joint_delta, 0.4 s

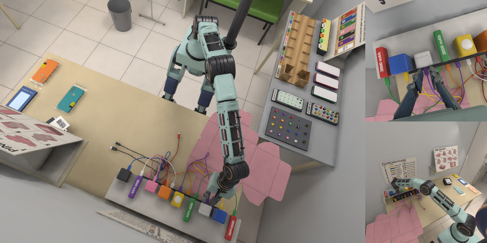R joints -21 62 12 52 -26 51 41, 721 293 144, 34 -2 -94, -3 -100 1, 22. Torso joints 383. Base. Camera 819 102 1105, -38 -4 -92, -34 93 10

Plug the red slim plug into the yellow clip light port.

R496461494557497480518500 B500500500
